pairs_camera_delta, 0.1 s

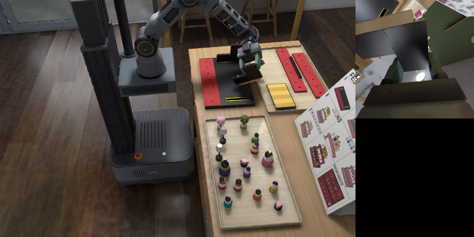R 311 -222 1331, -10 85 -52, 85 -20 -49, 57. Base. Camera 962, -6 -70 -72

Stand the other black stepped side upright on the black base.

position x=-10 y=+31 z=-15 rotation rx=-6.2 ry=-16.1 rz=+6.5 grip=-10 | base forward=+0 left=+0 turn_left=+0.0
